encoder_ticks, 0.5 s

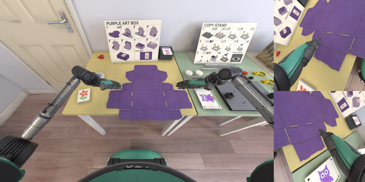R joints 18 55 -12 103 64 -74 -18, 470 -331 805, -17 -11 -98, 80 56 -20, 29, tips 56 104 75, 26 141 100, 5 153 101, -18 145 98, -39 120 89. L joints 27 37 -25 110 45 -83 -1, 471 177 801, -18 11 -98, -80 56 20, 29, tips 55 -104 75, 27 -142 99, 4 -154 102, -18 -145 98, -39 -121 88. Torso joints 235. Base. Head 0 45. Camera 138 0 1278, 61 0 -80, 0 -100 0
2256,2668,1915,3218,2779,1202,1843,29,56,104,75,26,141,100,5,153,101,-18,145,98,-39,120,89,2354,2469,1760,3295,2559,1108,2032,29,55,-104,75,27,-142,99,4,-154,102,-18,-145,98,-39,-121,88,235,0,0,2048,2049,2560

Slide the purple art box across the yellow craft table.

2244,2653,1897,3194,2759,1234,1822,29,56,104,74,27,143,97,5,154,102,-18,144,98,-40,122,86,2331,2464,1749,3276,2540,1149,2022,28,55,-103,75,26,-143,97,4,-153,102,-17,-144,98,-39,-123,85,235,0,0,2048,2049,2560
